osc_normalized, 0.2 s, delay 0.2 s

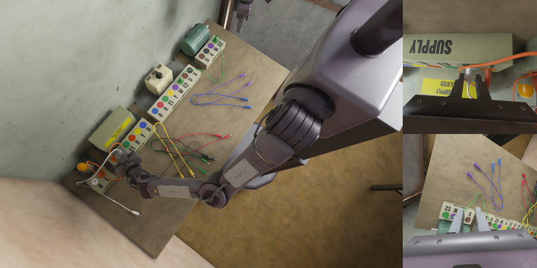R 425 -202 1091, -14 21 -97, -43 87 25, 24. L 542 530 895, 86 -15 -49, 17 98 0, 24. Base. Camera 172 487 1939, 11 -23 -97, -80 -59 5

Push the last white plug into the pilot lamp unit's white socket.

[0.000, 0.000, 0.000, 0.000, 0.000, 0.000, 0.57, -0.144, 0.023, 0.100, -0.003, 0.069, 0.000, 0.57, 0.000, 0.000, 0.000]
